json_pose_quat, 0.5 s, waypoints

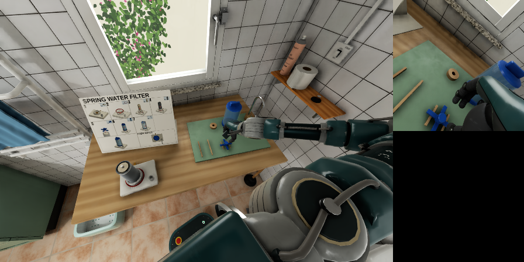R 359 -386 92, 0 0 -100, 97 -26 0, 34, tips 15 22 124, 24 71 125, 6 71 125, -10 40 66, -22 39 59. Base. Head -31 53. Camera 114 -44 658, 52 -31 -80, -51 -86 0
{"arm": {"position": [0.359, -0.386, 0.092], "rotation": [0.000, -0.794, -0.608, -0.002], "gripper": 0.034, "thumb": [0.015, 0.022, 0.124], "index": [0.024, 0.071, 0.125], "middle": [0.006, 0.071, 0.125], "ring": [-0.010, 0.040, 0.066], "little": [-0.022, 0.039, 0.059]}, "base": [0.000, 0.000, 0.000], "head": [-0.540, 0.926]}

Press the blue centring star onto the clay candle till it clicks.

{"arm": {"position": [0.359, -0.384, 0.075], "gripper": 0.033, "thumb": [0.015, 0.023, 0.125], "little": [-0.021, 0.039, 0.059]}}
